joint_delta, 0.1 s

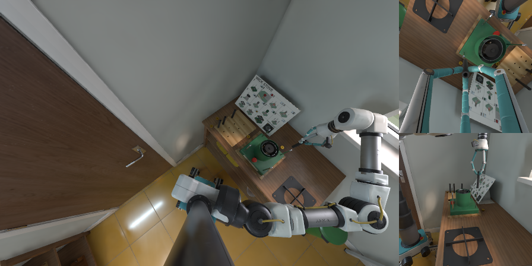R joints 94 70 -79 83 -91 104 129, 513 -448 337, 0 0 -100, 43 90 0, 12, tips 0 -13 198, 12 6 198, -10 5 198. Torso joints 442. Base. Camera 32 10 1142, 34 15 -93, 39 -92 -1

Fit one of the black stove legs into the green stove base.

R492510498500495492490488t500506498i490495496m511495496 B500500500
